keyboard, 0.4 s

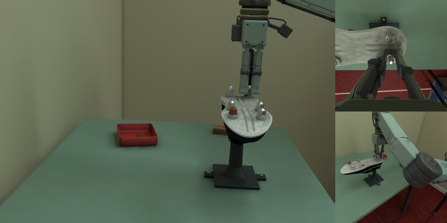R 192 179 962, 0 100 0, 8 0 100, 21. Base. Camera 399, 1 25 97, 100 -3 0

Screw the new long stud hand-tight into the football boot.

> r3 q38
